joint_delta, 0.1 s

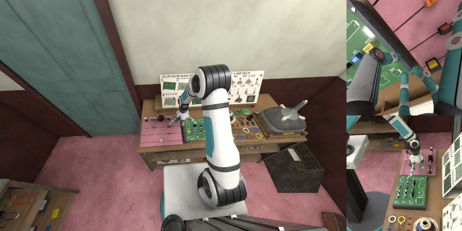R joints -7 41 108 -1 31 10, 562 63 101, 0 -1 -100, 100 -3 0, 35, tips 0 -25 146, 113 -37 129, 14 21 146, -15 21 146, -112 -36 130. Torso joints 671. Base. Camera 17 182 909, 61 -5 -79, -8 -100 0

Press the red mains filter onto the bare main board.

R443528462509511545501t500500500i500500501m500500500r500500500l499500499 B500500500
